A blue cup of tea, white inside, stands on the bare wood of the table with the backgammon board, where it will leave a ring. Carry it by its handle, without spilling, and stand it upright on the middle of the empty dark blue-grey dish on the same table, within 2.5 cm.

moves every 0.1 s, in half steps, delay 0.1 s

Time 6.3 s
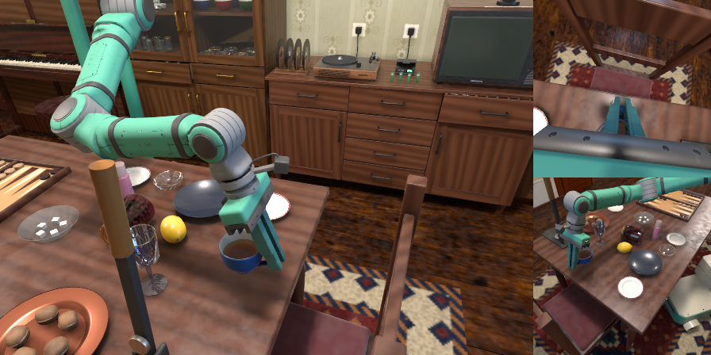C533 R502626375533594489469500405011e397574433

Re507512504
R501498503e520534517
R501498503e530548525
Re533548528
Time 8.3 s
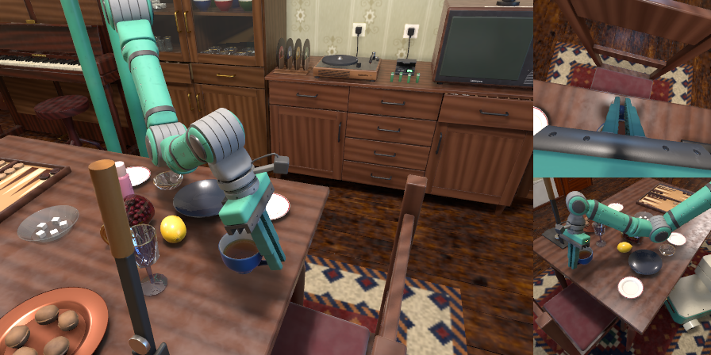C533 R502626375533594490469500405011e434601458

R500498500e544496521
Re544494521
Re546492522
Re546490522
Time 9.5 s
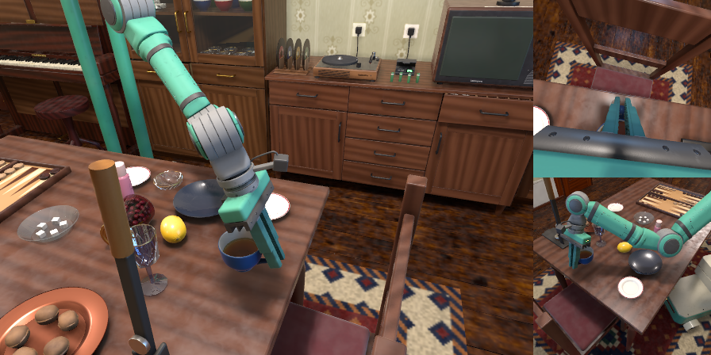C533 R501626376533594489468500405011e459597471

R478480552
R475476557500496500500e527512547
R478478554e573482565
R482488549e584464564
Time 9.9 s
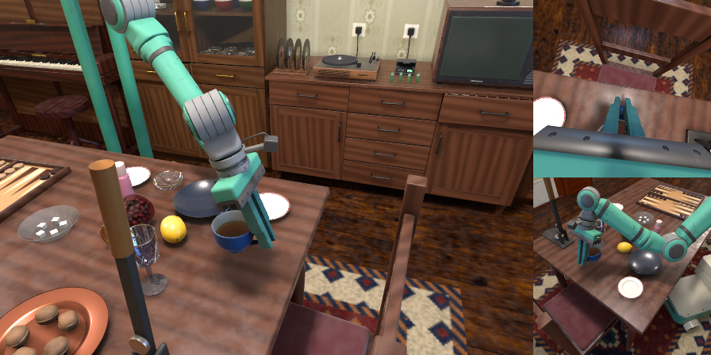C533 R497621387533594489470499405011e461601479

R482492547503498505500e572462556
R480492548e561464550
R475490561501498503500e562462561
R468492576501498503500e563458571
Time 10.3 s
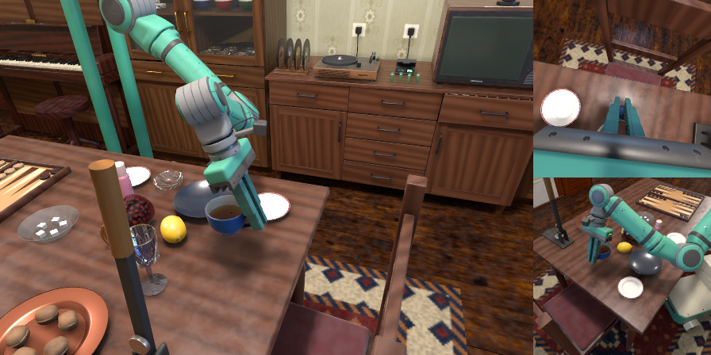C533 R492619397533594489471500404011e477594492

R465494585503496503500e556462573
R465498587e546466570
R465502585501496503500e542462571
R465504585e542452569
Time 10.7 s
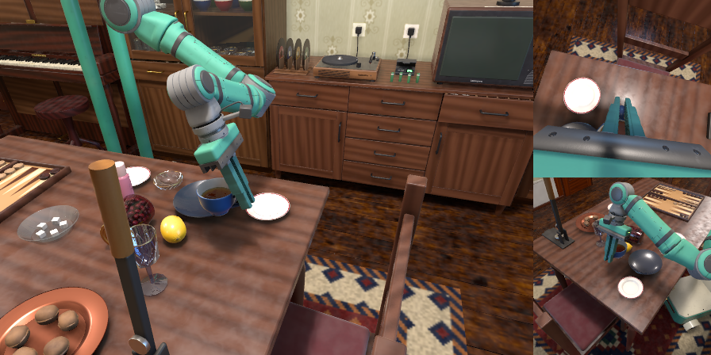C533 R485618415534594490473500404011e489587508

R465508585503496503500e543444567
R466514582e540438564
R468522576e533442559
R470530570501496503500e525448551
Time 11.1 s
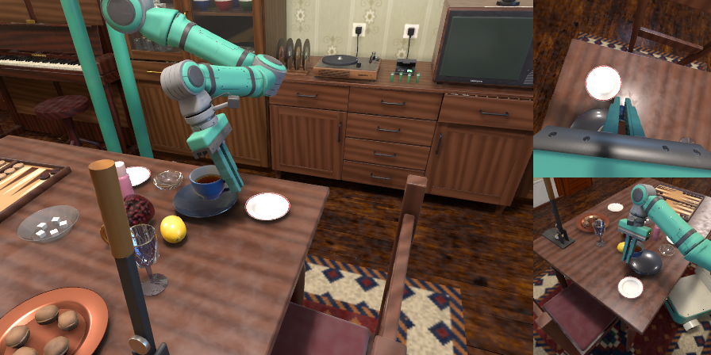C533 R477621434534594491475500403011e498575524

R475538555e521450537
R483544539e520448523
R491544527e515458511
R495538515e506484508
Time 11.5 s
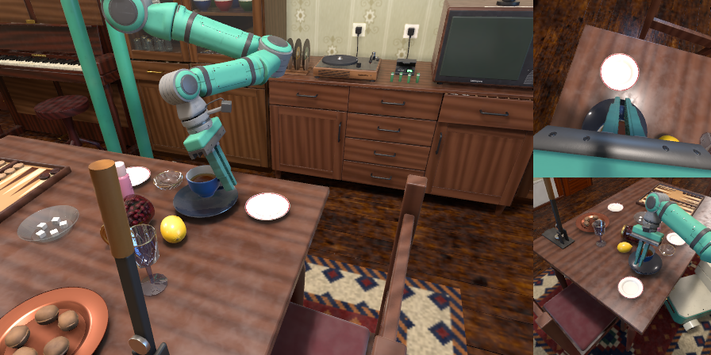C533 R472629446534594492477500403011e503564532

R496530507e498504506
R497522501
R500516500
R500510500
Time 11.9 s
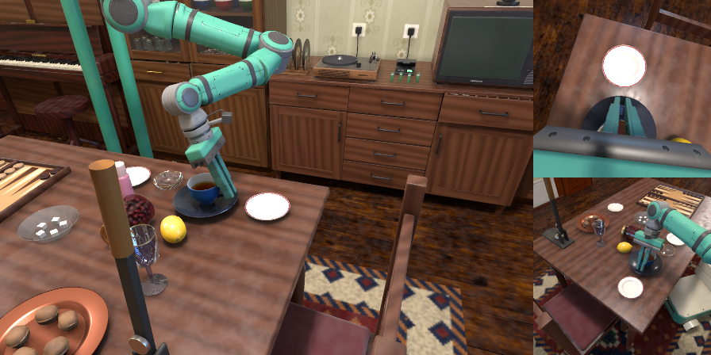C533 R471637448534594492477500403011e503563533

R499504502
hold
R500500500
hold
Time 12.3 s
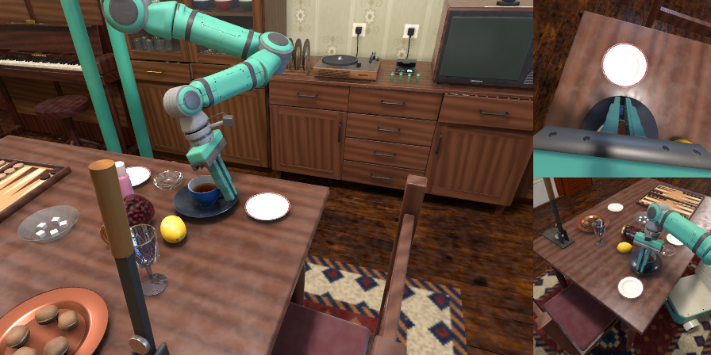C533 R471638449533594492477500403011e503564534

R500502500500500500529
hold
hold
hold
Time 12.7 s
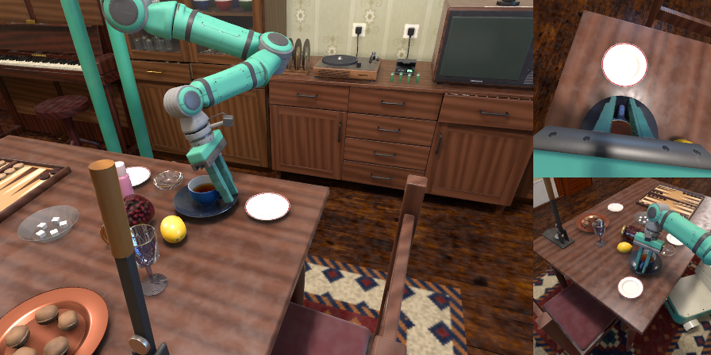C533 R471638449533594492477500403041e503564534

R500498500
R498492499
R496482499500500500510
R496466501
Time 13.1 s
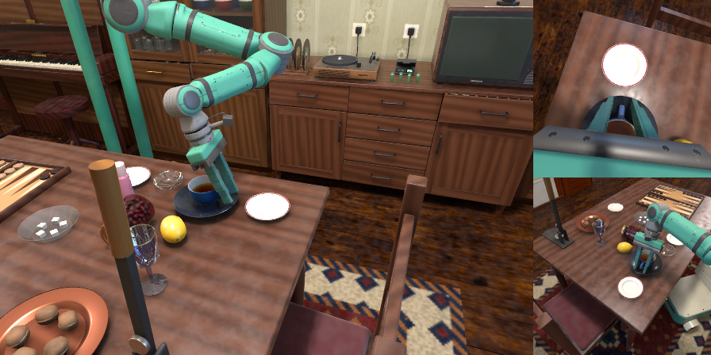C533 R471638449533594492477500403040e503564534

R497450501500500500515
R500436500e518436483
R503426499500500500511e523412480
R505430497e518414485
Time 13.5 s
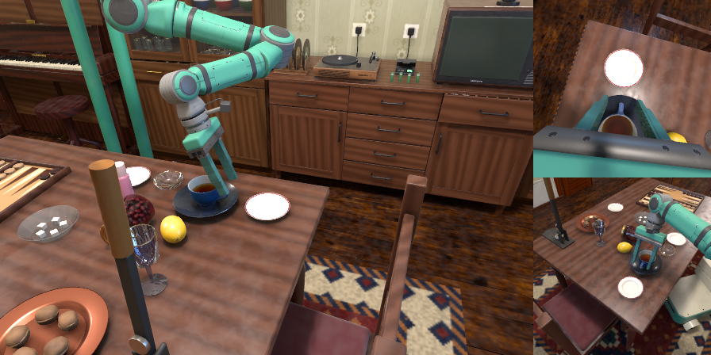C533 R471627449533594492477500403066e505556532

R507444498500500500503e515422488
R504462499e507446492
R503478499
R502490501
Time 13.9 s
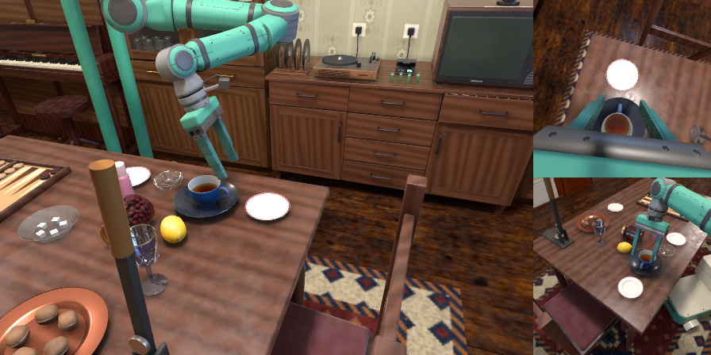C533 R472614448534594492477500403080e508540529

hold
hold
hold
hold
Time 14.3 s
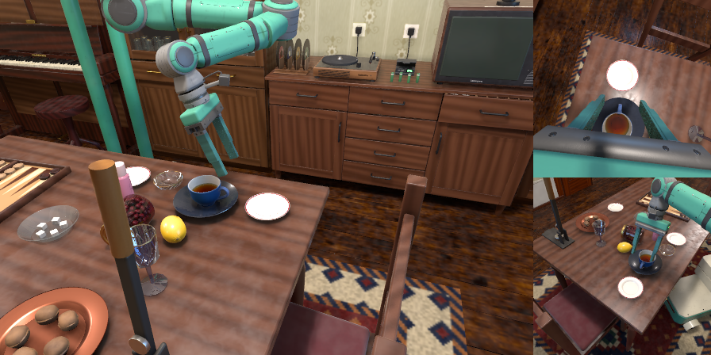C533 R472613449533594492476500403080e508539530

hold
hold
hold
hold
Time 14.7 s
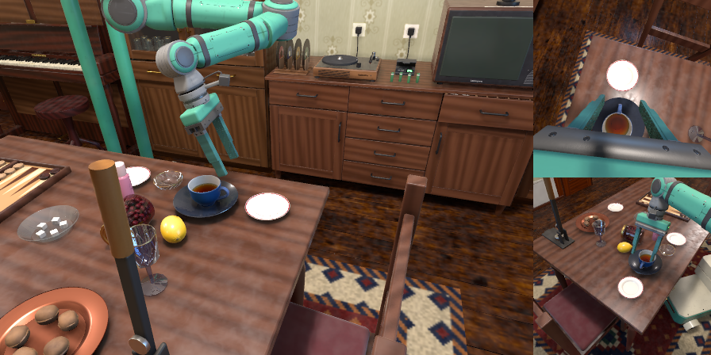C533 R472613449533594492477500403080e508539530

hold
hold
hold
hold
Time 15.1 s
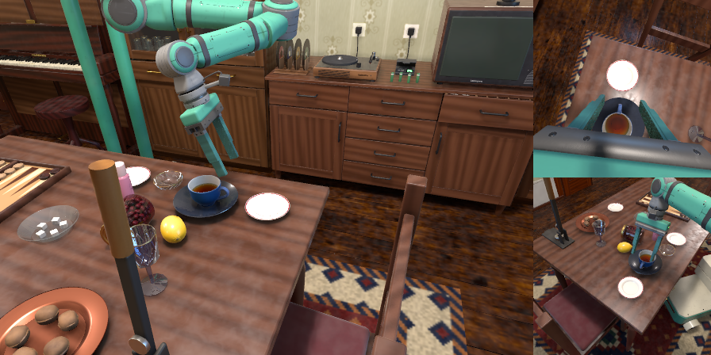C533 R472613449533594492477500403080e508539530

hold
hold
hold
hold
